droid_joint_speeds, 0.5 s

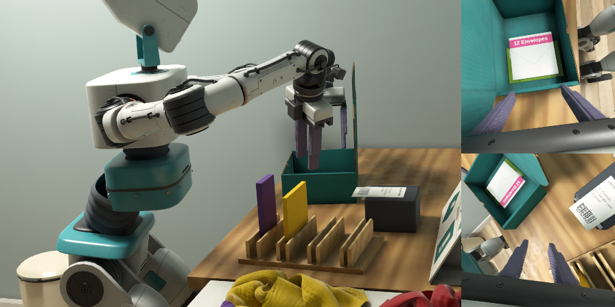R joints 105 48 -89 89 119 -91 12, 470 -182 156, -9 35 -93, 53 -78 -34, 44. L joints 84 52 -70 89 103 -92 -54, 498 226 89, -1 -35 -93, -100 4 0, 100. Torso joints 207. Base. Camera 558 -1783 552, -16 96 -23, 99 14 -8

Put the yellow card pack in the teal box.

[0.15, 0.31, 0.04, 0.04, -0.38, -0.51, -1.20, 0.66, 0.00, 0.00, 0.00, 0.00, 0.00, 0.00, 0.00, 0.22, 0.002, 0.000, 0.000, 0.000]
